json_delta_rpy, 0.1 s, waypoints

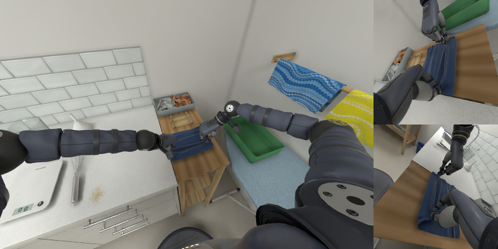R 489 -269 948, 0 0 -100, 18 98 0, 0, tips 15 41 123, 16 54 124, 7 45 63, -10 43 56, -22 42 51. L 490 -77 948, 0 0 -100, -57 82 0, 0, tips 14 -40 125, 17 -51 126, 6 -45 63, -10 -43 56, -22 -41 51. Base. Head -20 46. Camera 126 -28 1509, 66 -24 -72, -34 -94 0

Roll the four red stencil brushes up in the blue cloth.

{"right": {"position": {"x": 5.2, "y": 0.6, "z": -5.8}, "rotation": {"roll": 0.1, "pitch": 0.4, "yaw": 0.5}, "thumb": {"thumb_x": 4.3, "thumb_y": 28.9, "thumb_z": -15.0}, "index": {"index_x": 5.5, "index_y": -27.6, "index_z": -15.5}, "middle": {"middle_x": 0.0, "middle_y": 0.1, "middle_z": 0.0}, "ring": {"ring_x": 0.6, "ring_y": -0.4, "ring_z": 0.8}, "little": {"little_x": 0.4, "little_y": 0.0, "little_z": 0.1}}, "left": {"position": {"x": 5.3, "y": -1.6, "z": -5.5}, "rotation": {"roll": -0.4, "pitch": 0.6, "yaw": 0.5}, "thumb": {"thumb_x": 5.3, "thumb_y": -36.6, "thumb_z": -20.0}, "index": {"index_x": 7.7, "index_y": 34.7, "index_z": -20.4}, "middle": {"middle_x": 0.0, "middle_y": 0.0, "middle_z": -0.1}, "ring": {"ring_x": -0.1, "ring_y": -0.3, "ring_z": -0.2}, "little": {"little_x": 0.7, "little_y": 0.9, "little_z": 0.7}}, "base": {"forward": 0.3, "left": 0.0, "turn_left": 0.1}, "head": {"pan": -0.2, "tilt": 0.0}}
